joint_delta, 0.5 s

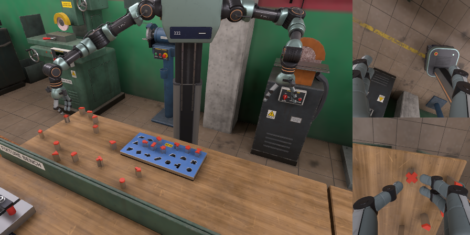R joints -2 62 52 68 -72 159, 324 -714 82, 0 0 -100, -97 24 0, 28, tips 0 -23 145, 12 22 147, -12 22 147. L joints -23 84 112 -104 70 -66, 368 465 191, 0 0 -100, 0 -100 0, 126, tips 0 75 145, 12 -74 147, -12 -74 147. Torso joints 909. Base. Camera 1420 -60 730, -85 -1 -53, -2 100 0

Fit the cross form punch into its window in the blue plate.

R505496493493500497501t500500500i500500500m500500500 L501499500499501500500 B500500500
